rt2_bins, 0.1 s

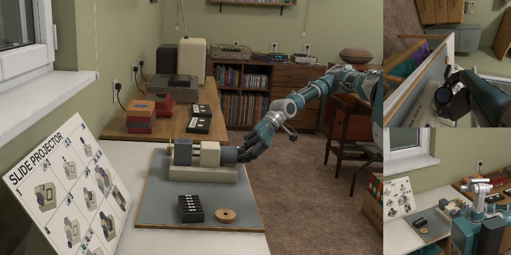R 457 -164 97, 76 12 -64, -15 99 2, 47, tips 15 11 124, 24 74 126, 6 74 126, -10 43 56, -22 41 51. Camera 460 1011 555, 14 -94 -31, -99 -16 4

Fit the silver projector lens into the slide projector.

0 128 128 128 128 128 128 98 129 125 128 128 134 128 128 135 128 128 126 131 128 128 128
